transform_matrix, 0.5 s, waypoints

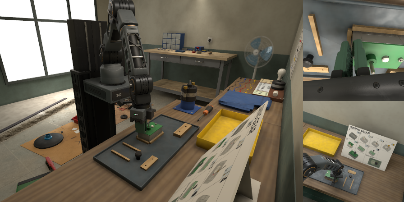R 486 -177 59, 0 0 -100, -38 93 0, 8. Base. Camera 932 -618 432, -62 69 -37, 74 67 2
matrix: -0.925 -0.379 -0.001 0.486 -0.379 0.925 -0.002 -0.177 0.002 -0.001 -1.000 0.059; gripper: 0.008
base: 0.000 0.000 0.000

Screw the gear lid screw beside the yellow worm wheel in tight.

matrix: -0.926 -0.377 0.001 0.487 -0.377 0.926 -0.002 -0.177 0.000 -0.002 -1.000 0.059; gripper: 0.023
